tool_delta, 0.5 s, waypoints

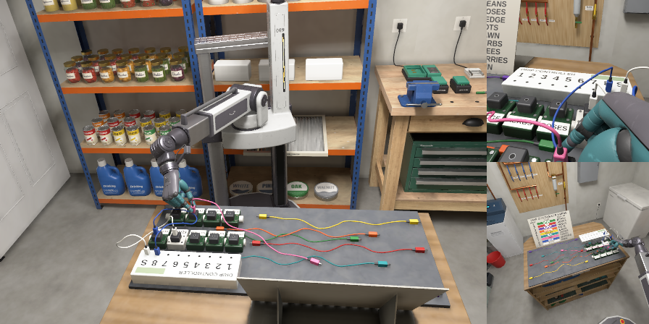R -233 842 1060, 57 81 -16, -27 -1 -96, 0, tips 16 39 121, 16 65 123, 7 32 70, -8 29 65, -18 31 57. Base. Camera 925, -4 54 84, 100 7 0

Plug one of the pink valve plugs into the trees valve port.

R500503501500500500509t499490501i498502500m499503515r499501510l500501512 B500500500
